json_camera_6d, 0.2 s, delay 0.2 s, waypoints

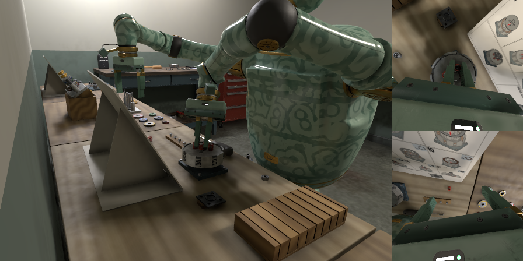R -235 -137 895, -3 95 31, -79 -21 58, 110. L 15 36 708, -13 98 -16, -97 -10 21, 15. Base. Camera 342, 2 -95 -31
{"right": {"position": [-0.235, -0.137, 0.895], "rotation": [-0.616, 0.227, -0.755, -0.787, -0.215, 0.578], "gripper": 0.110}, "left": {"position": [0.015, 0.036, 0.708], "rotation": [-0.193, -0.180, -0.965, -0.972, -0.100, 0.213], "gripper": 0.015}, "base": [0.000, 0.000, 0.000]}

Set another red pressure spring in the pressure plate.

{"right": {"position": [-0.235, -0.137, 0.895], "rotation": [-0.614, 0.229, -0.755, -0.789, -0.214, 0.577], "gripper": 0.110}, "left": {"position": [0.015, 0.045, 0.712], "rotation": [-0.204, -0.182, -0.962, -0.968, -0.109, 0.225], "gripper": 0.000}, "base": [-0.001, 0.000, 0.001]}
